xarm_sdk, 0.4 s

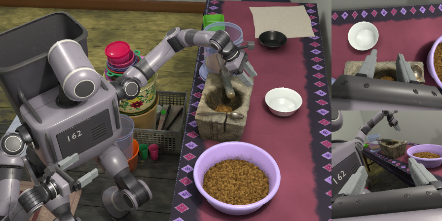R 360 -110 263, -15 99 -7, 99 15 3, 94. L 380 624 257, 47 38 -80, 52 -85 -10, 44. Camera 1407 -470 1492, -61 40 -68, 59 80 -5
right.set_servo_cartesian([359.8, -109.7, 263.0, 156.8, -85.7, 121.9])
right.set_gripper_position(850)
left.set_servo_cartesian([379.6, 623.7, 256.6, -172.7, -36.4, 27.1])
left.set_gripper_position(401)

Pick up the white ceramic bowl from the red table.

right.set_servo_cartesian([359.9, -109.7, 262.9, 156.7, -85.7, 122.0])
left.set_servo_cartesian([420.1, 673.3, 189.3, -161.8, -32.1, 31.4])
